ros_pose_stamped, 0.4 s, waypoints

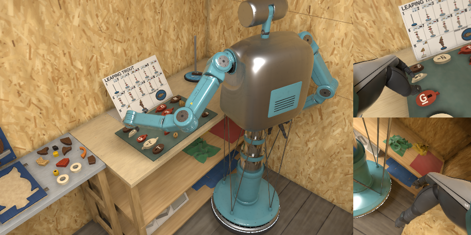R 100 -281 638, -28 3 -96, 91 34 -25, 96, tips 15 -12 123, 21 106 124, 4 106 125. L 253 632 938, 19 -37 -91, -88 -47 1, 16, tips 15 -25 125, 16 -68 125, 6 -44 75. Base. Camera -992 897 1950, 73 -31 -61, -42 -91 -5
right_pose: {position: {x: 0.0997, y: -0.2809, z: 0.6377}, orientation: {x: -0.569, y: -0.810, z: 0.066, w: 0.125}}
right_gripper: {position: 0.0960}
right_thumb: {thumb_x: 0.0151, thumb_y: -0.0120, thumb_z: 0.1231}
right_index: {index_x: 0.0212, index_y: 0.1056, index_z: 0.1242}
right_middle: {middle_x: 0.0041, middle_y: 0.1062, middle_z: 0.1253}
left_pose: {position: {x: 0.2532, y: 0.6322, z: 0.9379}, orientation: {x: 0.838, y: -0.503, z: 0.178, w: 0.111}}
left_gripper: {position: 0.0158}
left_thumb: {thumb_x: 0.0148, thumb_y: -0.0251, thumb_z: 0.1247}
left_index: {index_x: 0.0157, index_y: -0.0680, index_z: 0.1249}
left_middle: {middle_x: 0.0059, middle_y: -0.0439, middle_z: 0.0745}
base: {forward: 0.0000, left: 0.0000, turn_left: 0.000}

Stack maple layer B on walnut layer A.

right_pose: {position: {x: 0.0996, y: -0.2810, z: 0.6376}, orientation: {x: -0.569, y: -0.810, z: 0.066, w: 0.125}}
right_thumb: {thumb_x: 0.0150, thumb_y: -0.0119, thumb_z: 0.1231}
left_pose: {position: {x: 0.2798, y: 0.6710, z: 0.9189}, orientation: {x: 0.851, y: -0.482, z: 0.179, w: 0.101}}
left_gripper: {position: 0.0152}
left_thumb: {thumb_x: 0.0146, thumb_y: -0.0253, thumb_z: 0.1247}
left_index: {index_x: 0.0156, index_y: -0.0679, index_z: 0.1249}
left_middle: {middle_x: 0.0062, middle_y: -0.0434, middle_z: 0.0748}
base: {forward: -0.0001, left: -0.0001, turn_left: 0.001}
